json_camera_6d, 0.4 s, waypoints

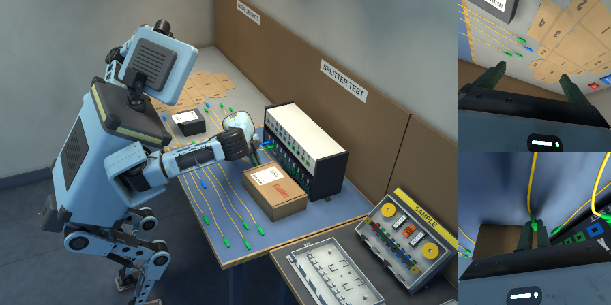R 122 53 1769, 41 86 31, 57 -51 65, 11. L -241 -426 1999, 29 58 76, -65 -46 61, 110. Base. Camera 1149, 0 -80 -61
{"right": {"position": [0.122, 0.053, 1.769], "rotation": [-0.713, 0.096, 0.694, 0.566, -0.505, 0.651], "gripper": 0.011}, "left": {"position": [-0.241, -0.426, 1.999], "rotation": [-0.704, 0.667, -0.242, -0.646, -0.461, 0.608], "gripper": 0.110}, "base": [0.000, 0.000, 0.000]}

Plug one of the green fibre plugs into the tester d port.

{"right": {"position": [0.148, 0.035, 1.768], "rotation": [-0.855, 0.306, 0.418, 0.167, -0.602, 0.781], "gripper": 0.000}, "left": {"position": [-0.241, -0.426, 1.999], "rotation": [-0.704, 0.667, -0.242, -0.646, -0.462, 0.608], "gripper": 0.110}, "base": [0.000, 0.000, 0.000]}
